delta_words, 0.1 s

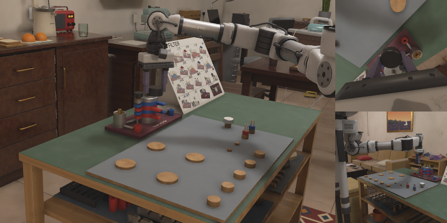R -23 339 1296, 1 100 0, -88 1 -47, 53. Base. Camera 497, 2 31 95, 100 -6 0

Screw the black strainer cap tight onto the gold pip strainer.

R left 64 up 17 away 3 ccw 19 close 10 B500500500
